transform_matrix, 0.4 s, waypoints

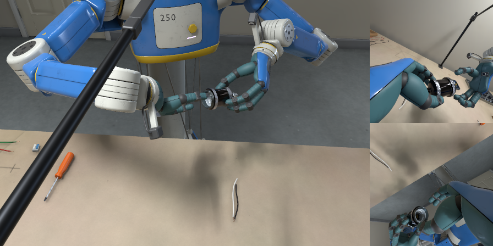R 535 -71 273, -16 97 -21, -59 -26 -76, 57, tips 15 11 125, 21 83 125, 4 84 125. L 522 12 258, 8 -92 -39, -99 -12 8, 38, tips 16 -19 124, 22 -71 125, 4 -73 125. Base. Camera 1058 -235 742, -69 19 -70, 27 96 0
right matrix: 0.789 -0.594 -0.157 0.535 -0.004 -0.260 0.966 -0.071 -0.614 -0.761 -0.207 0.273; gripper: 0.057; thumb: 0.015 0.011 0.125; index: 0.021 0.083 0.125; middle: 0.004 0.084 0.125
left matrix: 0.123 -0.989 0.079 0.522 -0.375 -0.120 -0.919 0.012 0.919 0.083 -0.386 0.258; gripper: 0.038; thumb: 0.016 -0.019 0.124; index: 0.022 -0.071 0.125; middle: 0.004 -0.073 0.125
base: 0.000 0.000 0.000

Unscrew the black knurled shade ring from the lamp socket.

right matrix: 0.788 -0.597 -0.149 0.531 -0.011 -0.255 0.967 -0.039 -0.615 -0.761 -0.207 0.265; gripper: 0.058; thumb: 0.015 0.010 0.125
left matrix: 0.099 -0.994 0.046 0.524 -0.389 -0.081 -0.918 0.011 0.916 0.073 -0.394 0.259; gripper: 0.023; thumb: 0.019 -0.048 0.116; index: 0.021 -0.054 0.120; middle: 0.005 -0.062 0.122
